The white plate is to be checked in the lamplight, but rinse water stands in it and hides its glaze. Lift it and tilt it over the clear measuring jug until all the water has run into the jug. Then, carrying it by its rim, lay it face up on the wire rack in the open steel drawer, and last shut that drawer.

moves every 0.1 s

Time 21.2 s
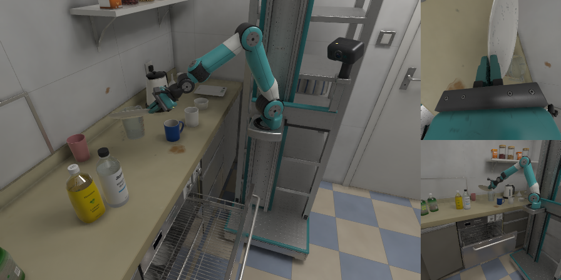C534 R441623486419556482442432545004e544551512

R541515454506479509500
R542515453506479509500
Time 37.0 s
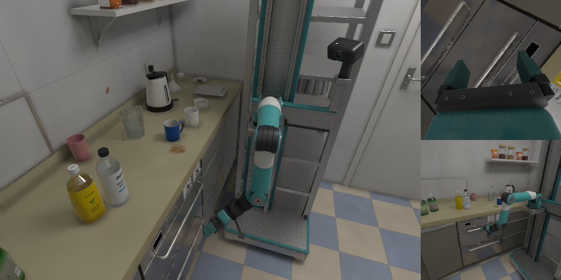C534 R503724411426559468471429435093e556623436

hold
hold
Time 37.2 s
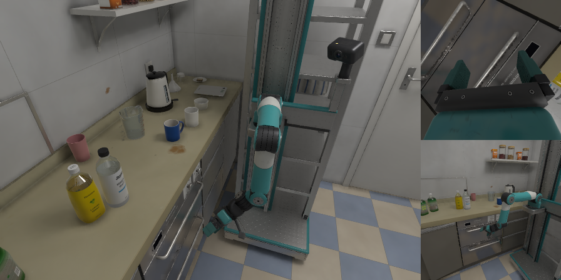C534 R503724411426559468471429435093e556623436

hold
hold
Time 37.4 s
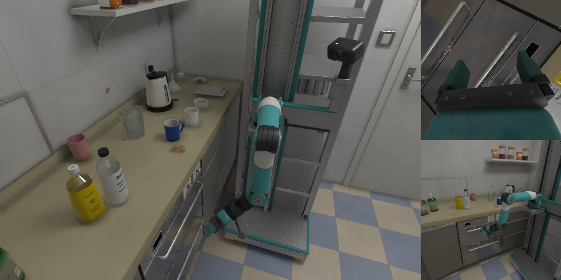C534 R503724411426559468471429435093e556623436

hold
hold
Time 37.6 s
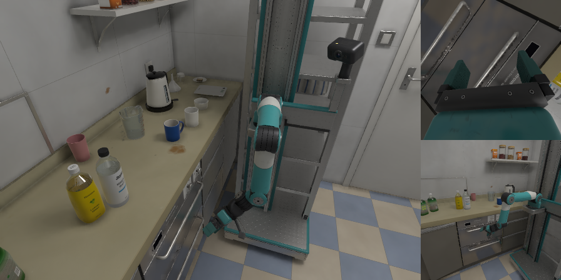C534 R503724411426559468471429435093e556623436

hold
hold
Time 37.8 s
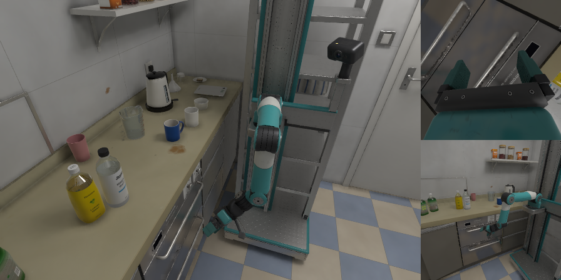C534 R503724411426559468471429435093e556623436

hold
hold
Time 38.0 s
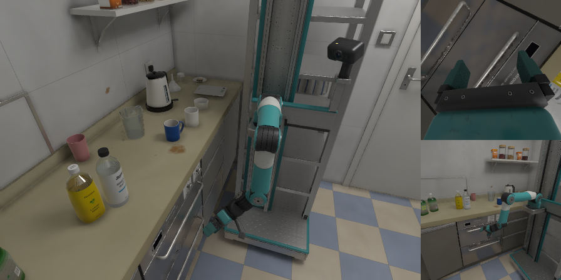C534 R503724411426559468471429435093e556623436

done
